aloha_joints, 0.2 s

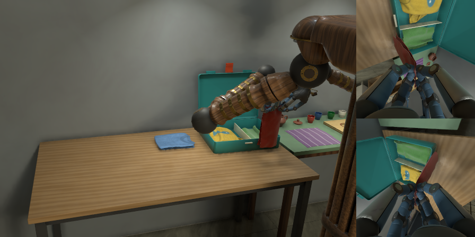R joints 53 53 -89 133 41 -82 -70, 614 -38 267, 48 38 -79, -73 67 -12, 6, tips 0 -11 180, 13 3 180, 1 14 180, -11 -1 179. L joints 55 55 -89 132 44 -80 -73, 616 46 269, 46 -40 -79, 76 63 12, 5, tips 0 12 179, 13 -3 180, 1 -13 180, -13 1 179. Torso joints 411. Base. Camera -895 1008 872, 89 -28 -37, -29 -96 3
[0.952, 0.954, -1.562, 2.306, 0.769, -1.399, -1.278, 0.03, 0.000, 0.012, 0.179, 0.013, -0.003, 0.180, 0.001, -0.013, 0.180, -0.013, 0.001, 0.179, 0.923, 0.933, -1.560, 2.316, 0.716, -1.439, -1.221, 0.03, 0.000, -0.011, 0.180, 0.013, 0.003, 0.180, 0.001, 0.014, 0.180, -0.011, -0.001, 0.179, 0.411, 0.000, 0.000, 0.000]

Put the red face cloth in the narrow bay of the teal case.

[0.931, 0.969, -1.535, 2.244, 0.809, -1.370, -1.317, 0.00, 0.000, 0.005, 0.176, 0.007, 0.000, 0.177, 0.000, -0.007, 0.177, -0.006, 0.000, 0.176, 0.891, 0.943, -1.526, 2.257, 0.743, -1.423, -1.232, 0.00, 0.000, -0.005, 0.176, 0.008, 0.000, 0.177, 0.000, 0.008, 0.177, -0.005, 0.000, 0.176, 0.411, 0.000, 0.000, 0.000]
